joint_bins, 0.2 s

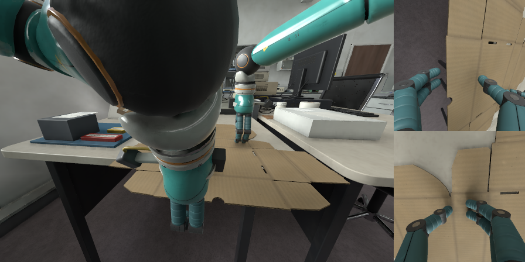R joints 120 40 -101 68 -79 68 52, 632 -86 21, 9 -1 -100, -100 0 -9, 24, tips 0 -21 146, 12 20 146, -12 20 146. L joints 104 37 -92 137 -138 100 124, 381 38 6, 53 0 -85, 85 -1 53, 70, tips 0 44 146, 12 -43 147, -12 -43 147. Torso joints 369. Base. Head 7 18. Camera 185 11 184, 94 11 -31, 12 -99 0

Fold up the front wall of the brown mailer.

128 127 128 128 128 128 128 51 128 128 128 128 128 128 128 128 128 131 132 128 118 128 118 119 142 128 128 128 128 128 128 128 128 128 128 128 128 128 128 128
